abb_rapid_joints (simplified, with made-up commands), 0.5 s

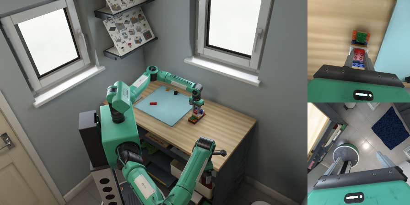R joints 132 71 -114 121 -71 98 -132, 447 -366 272, 0 0 -100, 0 -100 0, 110. L joints 99 47 -107 89 95 -79 -105, 648 313 91, 0 1 -100, -56 83 1, 30. Torso joints 614. Base. Camera 123 -1094 1374, 11 78 -62, 98 -20 -8
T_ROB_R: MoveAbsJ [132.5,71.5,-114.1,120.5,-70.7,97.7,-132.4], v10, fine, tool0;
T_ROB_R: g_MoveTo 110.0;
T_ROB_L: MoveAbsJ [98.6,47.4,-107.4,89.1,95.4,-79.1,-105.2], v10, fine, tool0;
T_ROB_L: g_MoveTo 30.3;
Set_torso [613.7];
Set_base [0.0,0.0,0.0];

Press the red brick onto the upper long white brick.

T_ROB_R: MoveAbsJ [132.4,71.3,-114.2,120.4,-70.7,97.6,-132.5], v10, fine, tool0;
T_ROB_L: MoveAbsJ [97.3,47.1,-107.6,88.7,94.7,-78.0,-105.2], v20, fine, tool0;
T_ROB_L: g_MoveTo 17.6;
